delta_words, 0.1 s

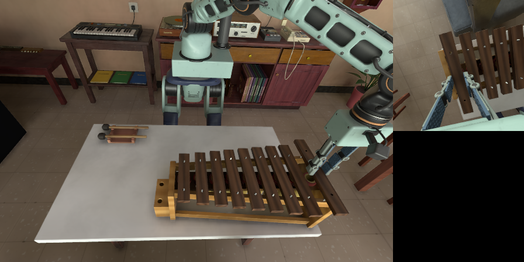R 368 421 296, -1 100 0, -100 -1 -4, 31. Base. Camera 1376, 4 71 71, 100 -5 0

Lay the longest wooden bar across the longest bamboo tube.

R down 5 away 2 close 9 B500500500
